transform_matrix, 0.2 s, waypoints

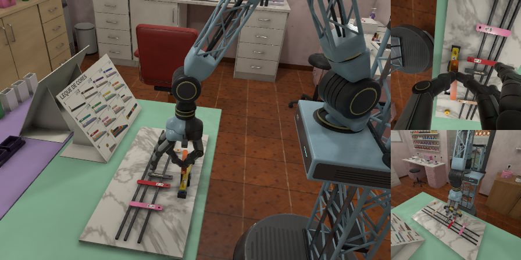R 548 163 121, 0 0 -100, 99 13 0, 0, tips 0 -11 175, 30 94 176, 0 7 178, -30 95 176. Camera 421 944 778, 10 -82 -56, -99 -15 5
matrix: -0.130 0.992 0.003 0.548 0.992 0.130 0.002 0.163 0.002 0.004 -1.000 0.121; gripper: 0.000; thumb: 0.000 -0.011 0.175; index: 0.030 0.094 0.176; middle: 0.000 0.007 0.178; ring: -0.030 0.095 0.176

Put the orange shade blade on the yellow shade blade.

matrix: -0.017 1.000 0.004 0.543 1.000 0.017 0.002 0.173 0.002 0.004 -1.000 0.119; thumb: 0.000 0.006 0.167; middle: 0.000 -0.022 0.162
